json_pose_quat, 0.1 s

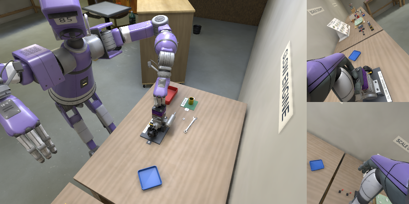R 447 -381 384, 0 0 -100, 100 0 0, 96, tips 15 -12 123, 21 106 124, 4 106 125, -13 107 122. L 474 125 161, -1 1 -100, -44 90 1, 4, tips 18 -33 106, 18 -61 108, 6 -43 74, -10 -40 66. Base. Camera 876 -425 796, -46 58 -68, 79 61 -1
{"right": {"position": [0.447, -0.381, 0.384], "rotation": [0.000, 0.707, 0.707, 0.000], "gripper": 0.096, "thumb": [0.015, -0.012, 0.123], "index": [0.021, 0.106, 0.124], "middle": [0.004, 0.106, 0.125], "ring": [-0.013, 0.107, 0.122]}, "left": {"position": [0.474, 0.125, 0.161], "rotation": [0.002, 0.223, -0.975, -0.005], "gripper": 0.004, "thumb": [0.018, -0.033, 0.106], "index": [0.018, -0.061, 0.108], "middle": [0.006, -0.043, 0.074], "ring": [-0.010, -0.040, 0.066]}, "base": [0.000, 0.000, 0.000]}

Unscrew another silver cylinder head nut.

{"right": {"position": [0.447, -0.381, 0.385]}, "left": {"position": [0.474, 0.124, 0.160], "rotation": [0.000, 0.011, -1.000, -0.001], "ring": [-0.010, -0.041, 0.066]}}
